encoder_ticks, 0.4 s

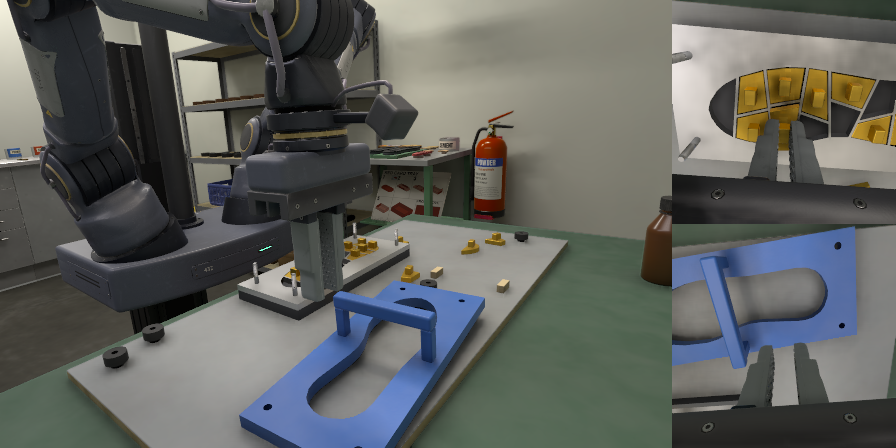R joints 0 44 6 67 -25 72 13, 590 -216 119, 1 0 -100, 0 -100 0, 17. L joints -17 50 26 93 -42 61 -116, 429 -42 62, 0 0 -100, 0 100 0, 9. Torso joints 432. Base. Camera 831 -477 266, -62 74 -25, 77 63 -6
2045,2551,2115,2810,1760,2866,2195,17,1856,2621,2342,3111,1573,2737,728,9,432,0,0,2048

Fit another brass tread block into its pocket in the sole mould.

2045,2551,2115,2810,1760,2865,2195,17,1856,2631,2336,3116,1564,2721,734,0,432,0,0,2048
